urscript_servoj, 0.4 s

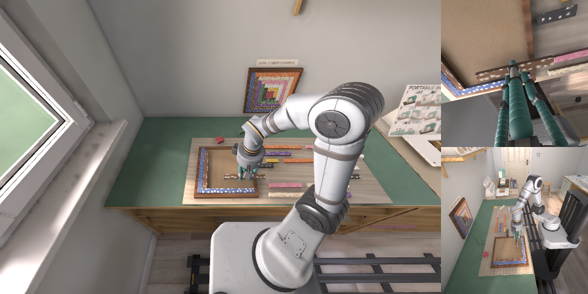R joints 48 -88 13 130 -12 43 -1, 371 56 878, 0 0 -100, 50 -86 0, 32. Torso joints 690. Base. Head 0 50. Camera 16 168 1519, 64 0 -77, 0 -100 0
servoj([0.8298, -1.5320, 0.2281, 2.2700, -0.2015, 0.7454, -0.0103])
rq_move(191)
set_torso([0.690])
set_base([0.000, 0.000, 0.0000])
set_head([0.0006, 0.8811])

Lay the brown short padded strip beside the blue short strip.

servoj([0.6915, -1.6260, 0.2783, 2.2381, -0.1870, 0.7286, 0.2185])
rq_move(206)
